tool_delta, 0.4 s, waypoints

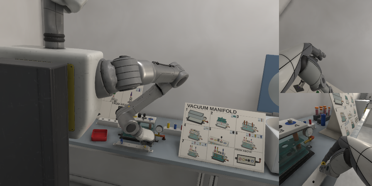R 72 570 1037, -5 86 51, 100 0 9, 1, tips 16 38 134, 17 62 136, 7 48 75, -11 44 66. L -314 194 1266, 89 16 43, 35 38 -86, 104, tips 9 10 133, 25 -112 135, 7 -113 135, -11 -113 131. Base. Camera 1416, 2 27 96, 100 -7 0

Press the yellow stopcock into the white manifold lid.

R540501454500500500499t500507498i501494498m500500498r500500498 L500500499 B500500500
